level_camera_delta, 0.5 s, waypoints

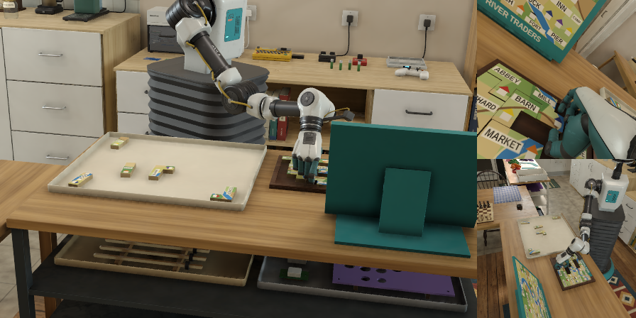R 227 698 1704, 4 100 0, -21 1 -98, 19, tips 17 23 106, 17 71 108, 6 44 71, -10 41 61, -21 39 56. Base. Camera 708, 1 35 94, 100 -3 0

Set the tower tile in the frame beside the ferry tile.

R502500500500500500499t500499500i500499500m500499503r500500504l501500504 B500500500
